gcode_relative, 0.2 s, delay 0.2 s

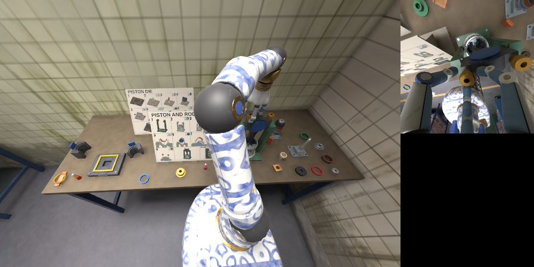R 454 -129 320, 0 -1 -100, -76 -66 0, 41, tips 0 -29 147, 25 15 147, -24 14 147. Base. Camera 16 145 751, 63 -5 -77, -8 -100 0

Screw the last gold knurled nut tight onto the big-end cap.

G91 G1 X0.0 Y0.0 Z-0.3 A0.0 B0.1 C23.6 S37.3
M100 (thumb) 0.0 2.9 -0.4
M100 (index) -4.2 -2.2 -0.9
M100 (middle) 4.1 -1.2 -0.5
